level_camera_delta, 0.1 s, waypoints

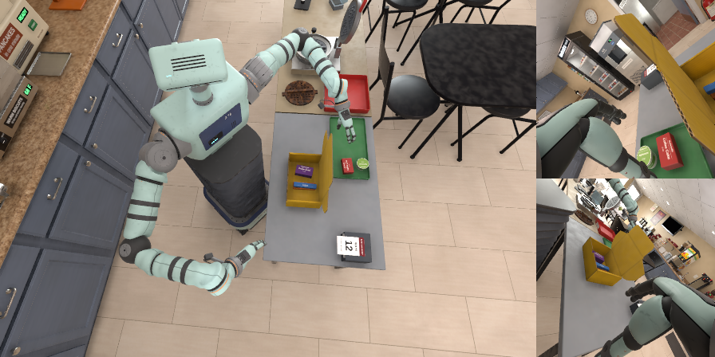R -84 933 93, 14 98 11, 76 -18 63, 81, tips 13 -10 103, 18 89 104, 3 90 105. L 312 965 600, 14 97 -20, -40 24 89, 81, tips 13 8 104, 18 -87 105, 3 -87 105. Base. Camera 1171, -3 93 38, 100 3 0

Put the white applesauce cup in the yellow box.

R499499501500501500500 L529519489505492500499t500500500i500500501m500500500 B500500500
